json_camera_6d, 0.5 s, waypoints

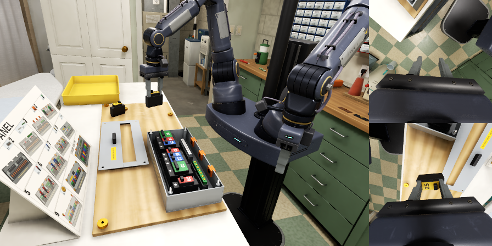R -130 -131 990, -6 89 46, -80 24 -56, 43. L 259 107 609, -6 89 45, 55 -35 76, 43. Base. Camera 532, 6 -89 -45
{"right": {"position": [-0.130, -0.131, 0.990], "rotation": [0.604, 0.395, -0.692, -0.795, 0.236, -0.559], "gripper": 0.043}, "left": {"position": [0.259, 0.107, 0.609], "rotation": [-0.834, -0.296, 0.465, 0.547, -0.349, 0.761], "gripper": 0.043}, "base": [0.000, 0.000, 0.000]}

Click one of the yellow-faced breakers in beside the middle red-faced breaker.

{"right": {"position": [-0.082, -0.073, 0.874], "rotation": [0.452, 0.430, -0.782, -0.890, 0.160, -0.426], "gripper": 0.034}, "left": {"position": [0.321, 0.115, 0.581], "rotation": [-0.907, -0.236, 0.348, 0.417, -0.393, 0.820], "gripper": 0.041}, "base": [0.000, 0.000, 0.000]}
